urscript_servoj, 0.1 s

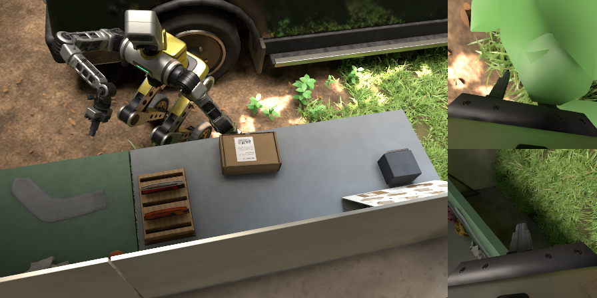R joints 123 8 -104 99 78 -76 3, 492 37 747, 67 1 -75, -75 -1 -67, 0. L joints -8 41 -120 56 -35 -30 49, -167 398 116, -13 12 -98, 98 -13 -14, 50. Torso joints 45. Base. Camera 917 949 2146, -43 -25 -87, -57 82 5
servoj([2.1406, 0.1368, -1.8205, 1.7245, 1.3663, -1.3252, 0.0535]) # right
rq_move(255) # right
servoj([-0.1384, 0.7190, -2.0902, 0.9796, -0.6039, -0.5307, 0.8510]) # left
rq_move(138) # left
set_torso([0.045])
set_base([0.000, 0.000, 0.0000])

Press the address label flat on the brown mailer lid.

rq_move(254) # right
servoj([-0.1331, 0.7364, -2.0873, 0.9632, -0.6062, -0.4934, 0.8537]) # left
set_base([0.000, 0.000, -0.0004])
